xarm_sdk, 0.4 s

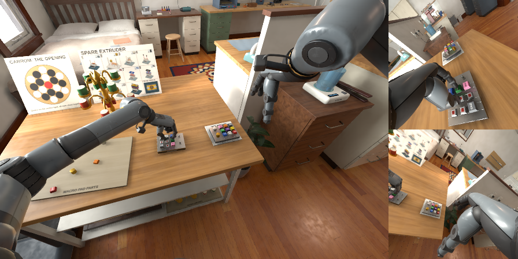R 493 -154 1142, 0 0 -100, 100 0 0, 96, tips 17 -13 122, 29 106 124, 6 107 125, -18 107 121. L 611 157 850, -1 -4 -100, -47 88 -2, 9, tips 17 -28 124, 25 -64 125, 6 -44 75, -13 -40 66. Camera 130 6 1405, 69 5 -72, 7 -100 0
right.set_servo_cartesian([493.0, -153.8, 1141.8, -180.0, 0.0, 90.0])
right.set_gripper_position(850)
right.move_thumb(16.8, -12.7, 121.9)
right.move_index(29.1, 105.9, 123.5)
right.move_middle(5.6, 107.0, 124.6)
right.move_ring(-18.0, 106.8, 121.1)
left.set_servo_cartesian([610.6, 156.6, 849.9, -178.6, -1.7, -152.1])
left.set_gripper_position(79)
left.move_thumb(16.7, -28.3, 123.6)
left.move_index(25.0, -63.8, 125.0)
left.move_middle(5.6, -43.6, 74.7)
left.move_ring(-13.1, -40.0, 66.5)

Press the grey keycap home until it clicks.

right.set_servo_cartesian([493.2, -153.9, 1141.8, -179.9, 0.0, 90.0])
left.set_servo_cartesian([610.5, 157.0, 856.6, -178.8, -1.6, -152.1])
left.set_gripper_position(91)
left.move_thumb(16.7, -28.9, 123.6)
left.move_index(25.2, -65.0, 125.0)
left.move_middle(5.6, -43.6, 74.9)
left.move_ring(-13.1, -40.0, 66.6)
